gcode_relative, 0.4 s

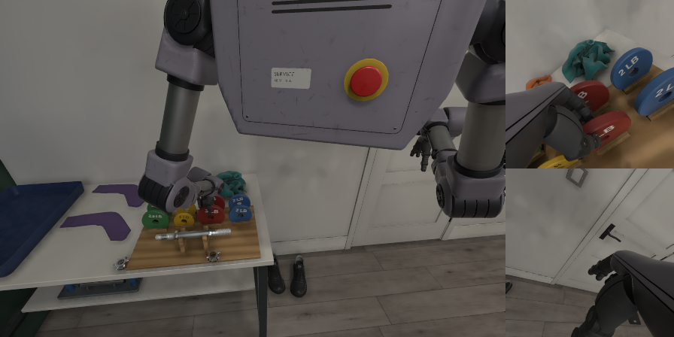R 531 -362 1147, 0 0 -100, 100 0 0, 96, tips 15 -12 123, 26 105 124, 5 106 125, -16 106 122, -40 102 103. L 301 422 912, -14 -6 -99, -91 -39 15, 12, tips 15 -33 124, 22 -60 125, 5 -60 125, -12 -59 122, -30 -56 110. Base. Camera -405 -18 1590, 82 28 -51, 31 -95 -2

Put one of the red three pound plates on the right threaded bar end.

T2 G91 G1 X-0.3 Y0.3 Z32.6 A2.2 B-4.6 C-2.3 S0.0
